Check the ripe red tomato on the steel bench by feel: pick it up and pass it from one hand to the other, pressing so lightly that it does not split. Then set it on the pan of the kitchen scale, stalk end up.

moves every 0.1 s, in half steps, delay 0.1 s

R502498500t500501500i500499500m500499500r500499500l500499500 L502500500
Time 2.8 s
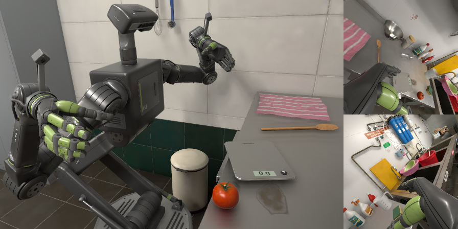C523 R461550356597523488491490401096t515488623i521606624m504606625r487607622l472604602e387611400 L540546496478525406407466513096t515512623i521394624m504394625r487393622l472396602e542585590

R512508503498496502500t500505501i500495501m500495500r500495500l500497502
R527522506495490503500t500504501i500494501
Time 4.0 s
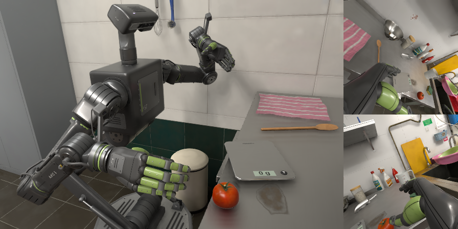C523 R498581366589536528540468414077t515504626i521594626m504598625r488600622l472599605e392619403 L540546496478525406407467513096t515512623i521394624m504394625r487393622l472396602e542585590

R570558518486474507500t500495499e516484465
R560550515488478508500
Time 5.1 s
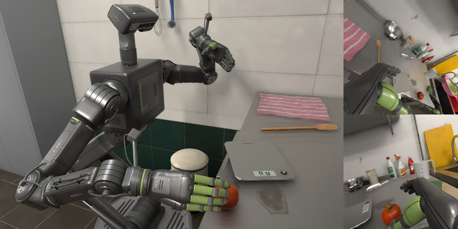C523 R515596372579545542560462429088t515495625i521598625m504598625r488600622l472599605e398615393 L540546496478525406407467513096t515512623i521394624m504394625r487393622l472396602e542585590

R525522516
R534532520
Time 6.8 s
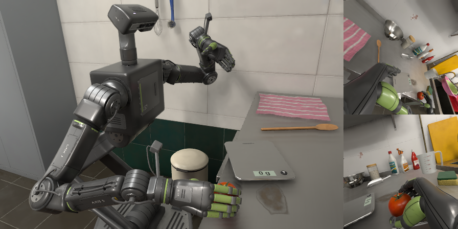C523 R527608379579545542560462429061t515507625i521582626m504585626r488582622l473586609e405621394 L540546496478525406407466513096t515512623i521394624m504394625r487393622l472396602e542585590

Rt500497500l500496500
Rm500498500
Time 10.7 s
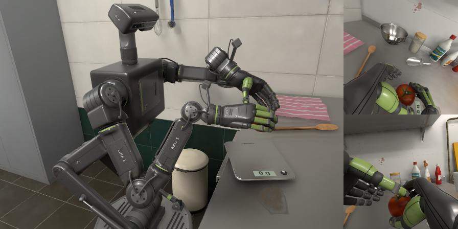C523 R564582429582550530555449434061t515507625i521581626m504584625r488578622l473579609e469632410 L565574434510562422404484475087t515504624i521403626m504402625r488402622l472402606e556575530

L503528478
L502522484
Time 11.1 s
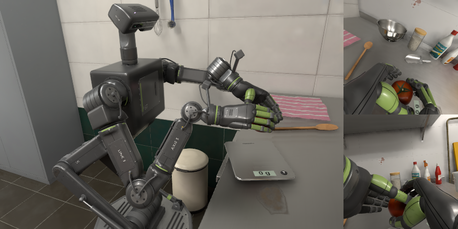C523 R564582429582550530555449434061t515507625i521581626m504584625r488578622l473579609e469632410 L566582428510562422404484475087t515504624i521403626m504402625r488402622l472402606e555578527

L500498502
hold
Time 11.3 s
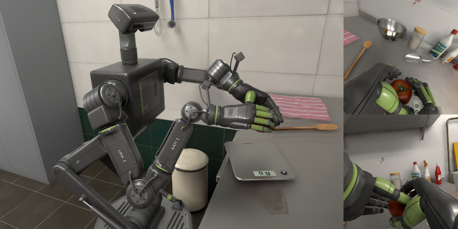C523 R564582429582550530555449434061t515507625i521581626m504584625r488578622l473579609e469632410 L566583427510562422404484475087t515504624i521403626m504402625r488402622l472402606e556577527

Lt500487500i500511500m500512500r500512500l501506503
hold
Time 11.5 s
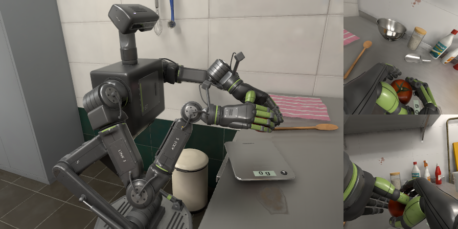C523 R564582429582550530555449434061t515507625i521581626m504584625r488578622l473579609e469632410 L566582427510562422404484475086t515504624i521403626m504403625r488402622l472402606e556577527

Lt500488500i500510499m500512500r500512500l501507503
Lt500490500i500510500m500511500r500510500l500509502
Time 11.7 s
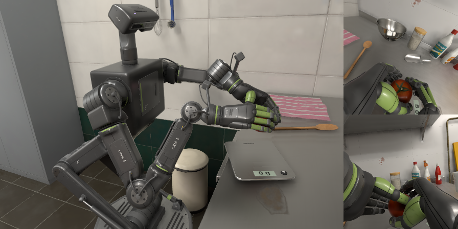C523 R564582429582550530555449434061t515507625i521581626m504584625r488578622l473579609e469632410 L566582427510562422404484475066t515493624i521412626m504413625r488413622l473407608e556577527

Lt500495500i500504500m500505500r500505500
Li500505500m500505500r500505500
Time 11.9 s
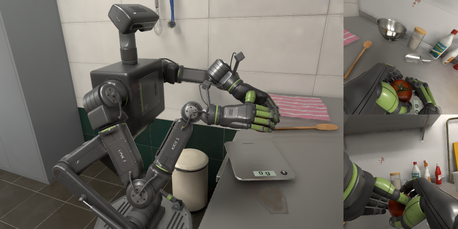C523 R564582429582550530555449434061t515507625i521581626m504584625r488578622l473579609e469632410 L566582427510562422404484475061t515492624i521418626m504416626r488418622l473413609e556577527

Lt500498500i500500499m500501500r500504500l500506500
Lt500495500i500502500m500502499
Lr500504500
hold
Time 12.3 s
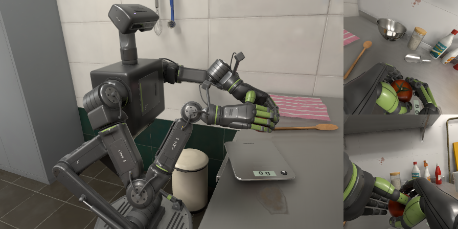C523 R564582429582550530555449434061t515507625i521581626m504584625r488578622l473579609e469632410 L566582428510562422404484475060t515493624i521420625m504416626r487420622l473420610e556577527

Ll500501500
Lt500494500
hold
Rt500504500i500500499m500499500r500501500l500502500 Lm500503500
Rt500499500i500506500m500505500r500507500l500505500
Rt500493500i500512500m500510500r500515500l500514498
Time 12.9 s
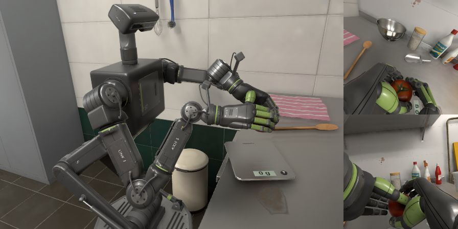C523 R564582429582550530555449434061t515506625i521582625m504584626r487579622l473580609e469632410 L566582428510562422404484475060t515492624i521420626m504416625r487420622l473421610e556577527

Rt500491500i500514500m500512500r500516500l500515497
Ri500509500
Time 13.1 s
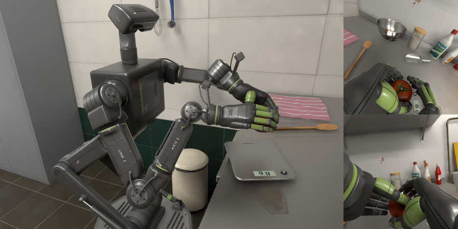C523 R564582429582550530555449434072t515503625i521590626m504590626r487589622l472589608e469632410 L566583427510562422404484475060t515492624i521420626m504416625r487420622l473421610e556577527

hold
R492498498
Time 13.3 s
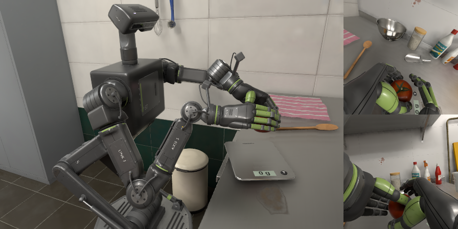C523 R564582429582550530555449434083t515498625i521596626m504596626r487595622l472595606e469632410 L566583427510562422404484475060t515492624i521420626m504416625r487420622l473421610e556577527

R481496494
R465492484 L495502503
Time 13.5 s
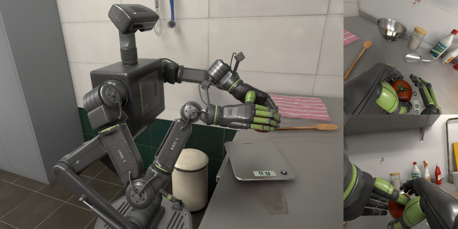C523 R563582428582550530555449434084t515497625i521596626m504596626r487596622l472596606e469632410 L566583428510562422404484475060t515492624i521420626m504416625r487420622l473421610e556577527

R448488474 L489512506
R435484461t500494500i500505500m500506500r500507500l500505498 L481530504504500499500e501502504
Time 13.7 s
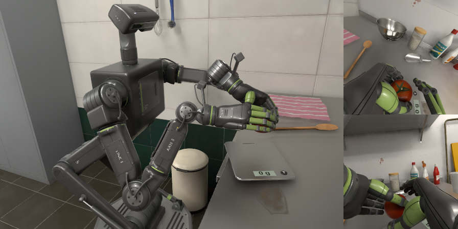C523 R559581426582550530555449434084t515497625i521596626m504596626r487596622l472596606e466633408 L566583428510562422404484475060t515492624i521420626m504416625r487420622l473421610e556577527

R425480449499502504500 L474546498511502496500e501486496
R428478439499502506500i500505500l500505498 L475556494515502495500e500474490
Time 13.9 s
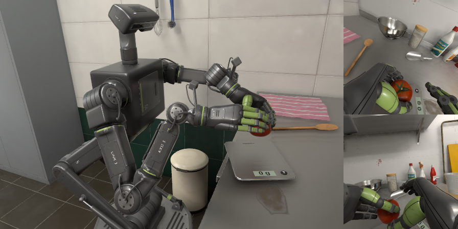C523 R551580421582550529555449434090t515494624i521599626m504599626r487600622l472599605e461632404 L564588428510563423404485475060t515492624i521420626m504416625r487420622l473421610e556578528

R443480436499500506500 L481560494515502495500e499484487
R459484444497500505500 L489552495511502496500e497500487
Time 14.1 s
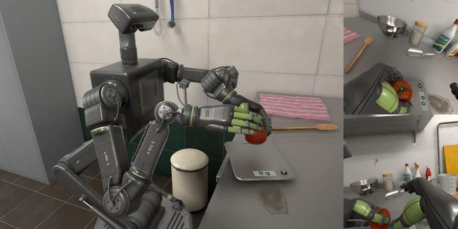C523 R544578414581552528556450434096t515491624i521602625m504602626r487603622l472601604e455630398 L561594427511568427404489475060t515492624i521420626m504417625r487420622l473421610e556575527

R474488459 L496536499507500497500
R485490476500502502500 L499518504
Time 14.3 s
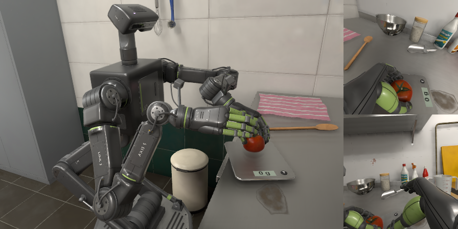C523 R540577408579554528557450434095t515491624i521601626m504602626r487603622l472602604e450627393 L560600426511570430403491475059t515492624i521420626m504417625r487420622l473421610e555575525

R494494490 L499506504
hold
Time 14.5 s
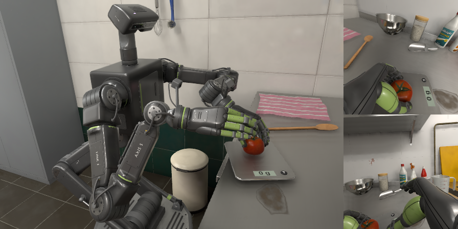C523 R539576406579554527557451434095t515491624i521600626m504602626r487603622l472602604e448626391 L560602427512571430404491475059t515492624i521420626m504417625r487420622l473421610e555576525

hold
hold
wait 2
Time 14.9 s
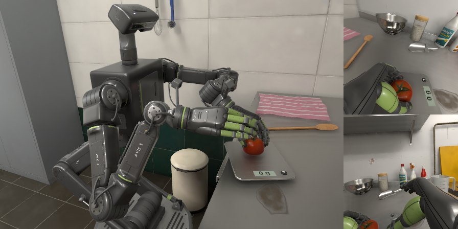C523 R539576406579554527556451434095t515491624i521600626m504602626r487603622l472602604e448626390 L560602427512571430404491475059t515492624i521420626m504417625r487420622l473421610e555576525

R499498504 L499496504
hold
hold
R499498504 L500496502
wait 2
L500500502
L500502502
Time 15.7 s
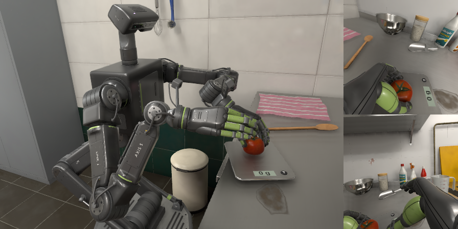C523 R539576406579554527556451434095t515491624i521600626m504602626r487603622l472602604e448626391 L560602427512571430404491475059t515492624i521420626m504417625r487420622l473421610e555576525

L499504504
L499504504
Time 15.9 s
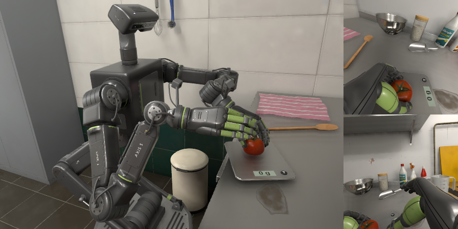C523 R539576406579554527556451434095t515491624i521600626m504602626r487603622l472602604e448626391 L560602427512571430404491475059t516492624i521420626m504417625r487420622l473421610e555576525

L500504502
L498504502
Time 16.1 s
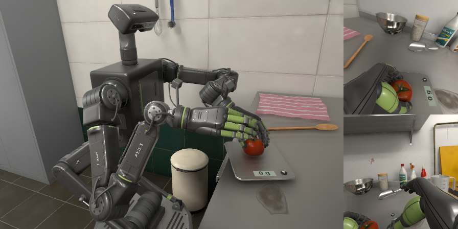C523 R539576406579554527556451434095t515491624i521600626m504602626r487603622l472602604e448626391 L560603427512571430404491475059t516492624i521420626m504417625r487420622l473421610e555577525

L498506502
L500498502l500501500
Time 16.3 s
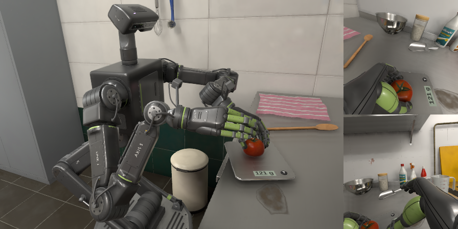C523 R539576406579554527556451434095t515491624i521600626m504602626r487603622l472602604e448626391 L560603427512571430404491475059t516492624i521420626m504417625r487420622l473421610e555577525

Lr500503500
hold
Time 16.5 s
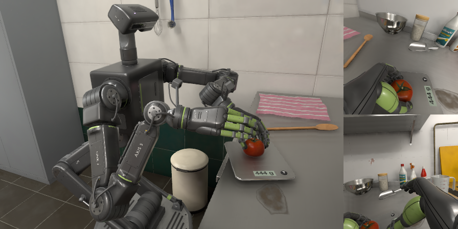C523 R539576406579554527556451434095t515491624i521600626m504602626r487603622l472602604e448626391 L560603427512571430404491475059t517492624i521420626m504417625r487421622l473421610e555577525

hold
hold
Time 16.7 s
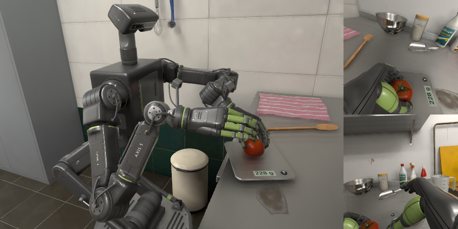C523 R539576406579554527556451434095t515491624i521600626m504602626r487603622l472602604e448626391 L561603427512571430404491475059t517492624i521420626m504417625r487421622l473422610e555577525

hold
hold
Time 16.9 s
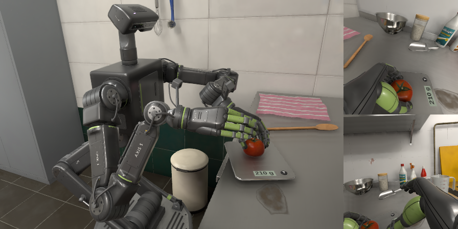C523 R539576406579554527556451434095t515491624i521600626m504602626r487603622l472602604e448626391 L560603427512571430404491475059t517492624i521420626m504417625r487421622l473422610e555577525

L497498503t498497500i500498500m500499500r500499500l500496500
Lt498504500i500491500m500493500r500490500l500488499
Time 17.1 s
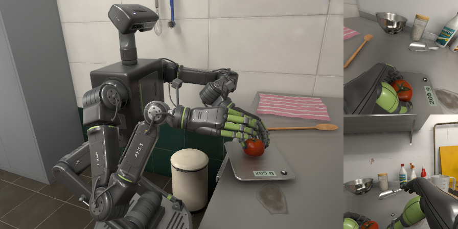C523 R539576406579554527556451434095t515491624i521600626m504602626r487603622l472602604e448626391 L560603427512571430404491475059t517492624i521420626m504417625r487421622l473422610e555577525

Lt498509500i500485500m500488500r500484500l500485498
L500498502t499510500r500486499l500486497
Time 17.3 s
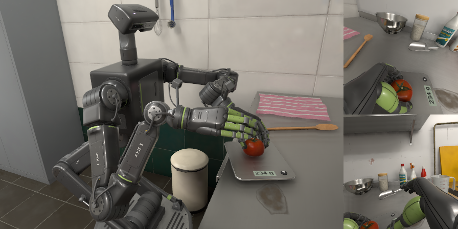C523 R539576406579554527556451434095t515491624i521600626m504602626r487603622l472602604e448626391 L560603427512571430404491475062t516493624i521417626m504414626r487418622l472417610e555577525

hold
hold
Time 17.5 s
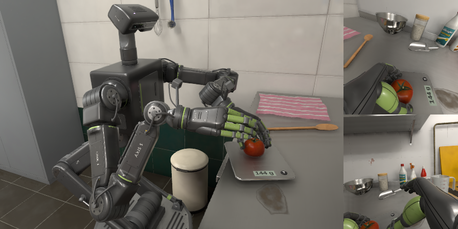C523 R539576406579554527556451434095t515491624i521600626m504602626r487603622l472602604e448626391 L560604427512571430404491475079t515500625i521406626m504406626r487406622l472406608e555577525

hold
L499494504t500505500i500495500m500495500r500494500l500494497
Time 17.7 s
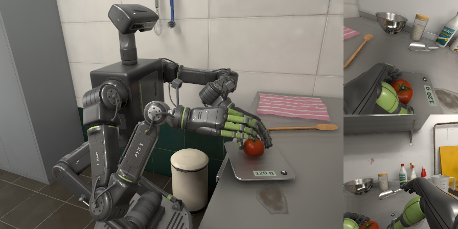C523 R539576406579554527556451434095t515491624i521600626m504602626r487603622l472602604e448626391 L560603427512571430404491475083t515503624i521405626m504405626r487404621l473405607e555577525

L497480514t500506500i500493500m500493500r500493500l499493497
L496462528
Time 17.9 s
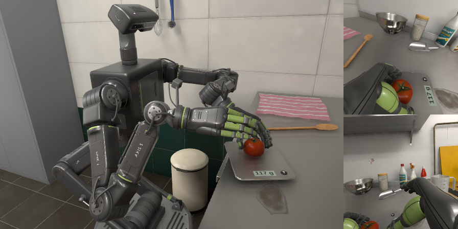C523 R539576406579554527556451434095t515491624i521600626m504602626r487603622l472602604e448626391 L560603427512571430404491475086t515504624i521403626m504403626r487403621l473404607e555577525

L493438541496500499500
L491420549492500498500
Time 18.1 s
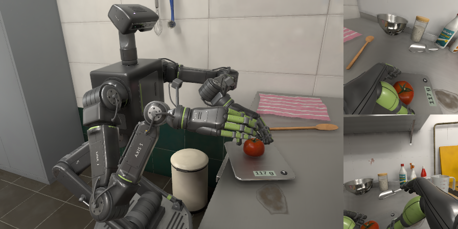C523 R539576406579554527556451434095t515491624i521600626m504602626r487603622l472602604e448626391 L560600429512571430404491475095t515508624i521398625m504398626r487398621l472399604e556575527

L492418545488500497500
L494428536488502497500
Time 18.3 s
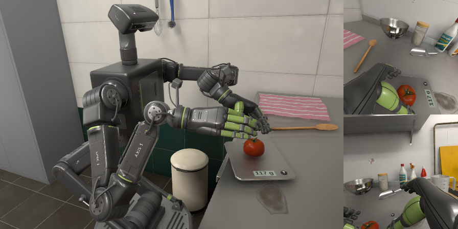C523 R539576406579554527556451434095t515491624i521600626m504602626r487603622l472602604e448626391 L559591434512568428404491475096t515509624i521398625m504398626r487397621l472398604e557571531

L496446526490502498500
L496462518492500500500
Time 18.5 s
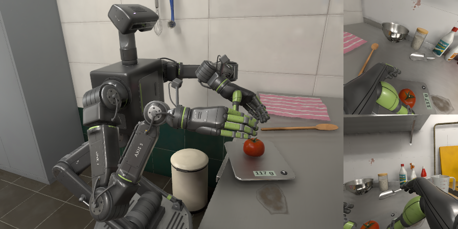C523 R539576406579554527556451434095t515491624i521600626m504602626r487603622l472602604e448626391 L558583438512565425403491476096t515509624i521398625m504398626r487397621l472398604e558568535

L498480510
L499492504498500500500
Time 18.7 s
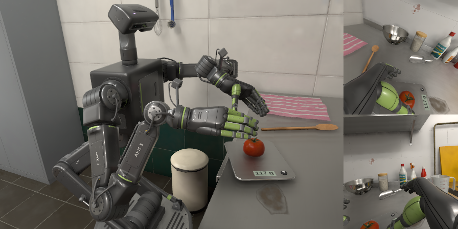C523 R539576406579554527556451434095t515491624i521600626m504602626r487603622l472602604e448626391 L558579440512563423403490477096t515509624i521398625m504398626r487397621l472398604e558567537

hold
hold
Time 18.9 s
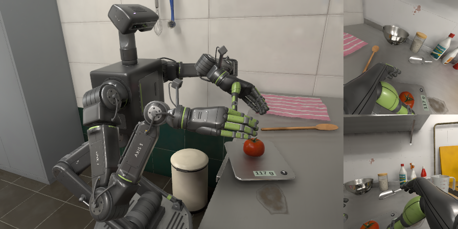C523 R539576406579554527556451434095t515491624i521600626m504602626r487603622l472602604e448626391 L558578440512562423403490477096t515509624i521398625m504398626r487397621l472398604e558566538

hold
hold
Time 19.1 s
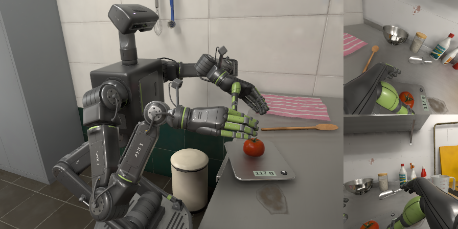C523 R539576406579554527556451434095t515491624i521600626m504602626r487603622l472602604e448626391 L558578440512562423403490477096t515509624i521398625m504398626r487397621l472398604e558567538

hold
hold
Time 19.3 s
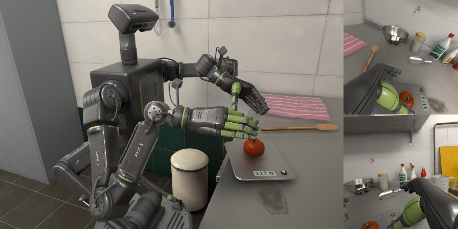C523 R539576406579554527556451434095t515491624i521600626m504602626r487603622l472602604e448626391 L558578440512562423403490477096t515509624i521398625m504398626r487397621l472398604e558567538

hold
hold
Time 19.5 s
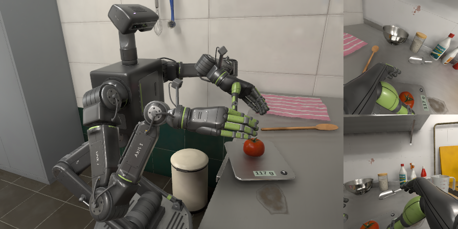C523 R539576406579554527556451434095t515491624i521600626m504602626r487603622l472602604e448626391 L558578440512562423403490477096t515509624i521398625m504398626r487397621l472398604e558567538

done
